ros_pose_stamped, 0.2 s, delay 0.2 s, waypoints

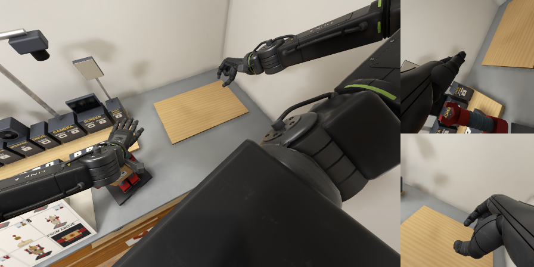R 403 -440 1135, 26 28 -92, 93 -31 17, 17, tips 12 19 104, 12 60 105, 6 37 62, -8 33 55, -18 33 50. L 462 -56 1040, 32 1 -95, -68 70 -22, 25, tips 47 -87 62, 23 -121 81, 4 -129 85, -15 -122 82, -34 -104 71. Base. Head -43 57. Camera 104 -50 1529, 39 -37 -84, -68 -73 0
right_pose: {position: {x: 0.4029, y: -0.4404, z: 1.1346}, orientation: {x: -0.787, y: -0.586, z: -0.192, w: 0.034}}
right_gripper: {position: 0.0166}
right_thumb: {thumb_x: 0.0123, thumb_y: 0.0190, thumb_z: 0.1041}
right_index: {index_x: 0.0125, index_y: 0.0598, index_z: 0.1053}
right_middle: {middle_x: 0.0056, middle_y: 0.0365, middle_z: 0.0620}
right_ring: {ring_x: -0.0082, ring_y: 0.0335, ring_z: 0.0553}
right_little: {little_x: -0.0178, little_y: 0.0329, little_z: 0.0496}
left_pose: {position: {x: 0.4623, y: -0.0561, z: 1.0404}, orientation: {x: -0.381, y: 0.910, z: -0.059, w: 0.151}}
left_gripper: {position: 0.0251}
left_thumb: {thumb_x: 0.0470, thumb_y: -0.0872, thumb_z: 0.0621}
left_index: {index_x: 0.0228, index_y: -0.1209, index_z: 0.0811}
left_middle: {middle_x: 0.0036, middle_y: -0.1289, middle_z: 0.0853}
left_ring: {ring_x: -0.0151, ring_y: -0.1218, ring_z: 0.0818}
left_little: {little_x: -0.0336, little_y: -0.1042, little_z: 0.0707}
base: {forward: 0.0000, left: 0.0000, turn_left: 0.000}
head: {pan: -0.753, tilt: 1.000}

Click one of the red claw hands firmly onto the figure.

right_pose: {position: {x: 0.4029, y: -0.4400, z: 1.1347}, orientation: {x: -0.786, y: -0.586, z: -0.192, w: 0.034}}
right_gripper: {position: 0.0167}
right_thumb: {thumb_x: 0.0123, thumb_y: 0.0190, thumb_z: 0.1040}
right_index: {index_x: 0.0124, index_y: 0.0592, index_z: 0.1054}
right_middle: {middle_x: 0.0055, middle_y: 0.0369, middle_z: 0.0622}
right_ring: {ring_x: -0.0082, ring_y: 0.0337, ring_z: 0.0549}
right_little: {little_x: -0.0176, little_y: 0.0328, little_z: 0.0496}
left_pose: {position: {x: 0.4623, y: -0.0564, z: 1.0335}, orientation: {x: -0.376, y: 0.911, z: -0.061, w: 0.156}}
left_gripper: {position: 0.0246}
left_thumb: {thumb_x: 0.0470, thumb_y: -0.0871, thumb_z: 0.0622}
left_index: {index_x: 0.0227, index_y: -0.1203, index_z: 0.0815}
left_middle: {middle_x: 0.0041, middle_y: -0.1287, middle_z: 0.0853}
left_ring: {ring_x: -0.0150, ring_y: -0.1215, ring_z: 0.0821}
left_little: {little_x: -0.0336, little_y: -0.1039, little_z: 0.0712}
head: {pan: -0.749, tilt: 0.998}
